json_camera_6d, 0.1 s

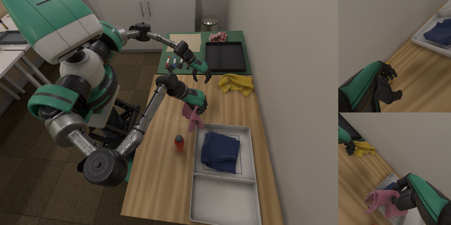R 114 -24 750, 10 56 82, 99 -14 -3, 5, tips 10 40 123, 22 59 125, 5 62 125, -13 56 122, -27 58 109. L 187 -187 987, 17 57 80, -93 -17 32, 39, tips 15 -20 124, 21 -74 125, 4 -74 126, -13 -75 122, -28 -77 109. Base. Camera 876, -10 -56 -82
{"right": {"position": [0.114, -0.024, 0.750], "rotation": [-0.097, -0.815, 0.572, 0.990, -0.139, -0.029], "gripper": 0.005, "thumb": [0.010, 0.040, 0.123], "index": [0.022, 0.059, 0.125], "middle": [0.005, 0.062, 0.125], "ring": [-0.013, 0.056, 0.122], "little": [-0.027, 0.058, 0.109]}, "left": {"position": [0.187, -0.187, 0.987], "rotation": [-0.319, 0.801, -0.507, -0.933, -0.170, 0.318], "gripper": 0.039, "thumb": [0.015, -0.020, 0.124], "index": [0.021, -0.074, 0.125], "middle": [0.004, -0.074, 0.126], "ring": [-0.013, -0.075, 0.122], "little": [-0.028, -0.077, 0.109]}, "base": [0.000, 0.000, 0.000]}

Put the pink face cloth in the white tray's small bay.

{"right": {"position": [0.115, -0.030, 0.753], "rotation": [-0.096, -0.810, 0.578, 0.990, -0.137, -0.028], "gripper": 0.000, "thumb": [0.017, 0.054, 0.118], "index": [0.020, 0.052, 0.122], "middle": [0.005, 0.057, 0.123], "ring": [-0.013, 0.056, 0.121], "little": [-0.027, 0.058, 0.109]}, "left": {"position": [0.188, -0.191, 0.991], "rotation": [-0.319, 0.797, -0.513, -0.933, -0.169, 0.318], "gripper": 0.039, "thumb": [0.015, -0.020, 0.124], "index": [0.021, -0.074, 0.125], "middle": [0.004, -0.074, 0.126], "ring": [-0.013, -0.075, 0.122], "little": [-0.028, -0.077, 0.109]}, "base": [0.000, -0.004, 0.000]}
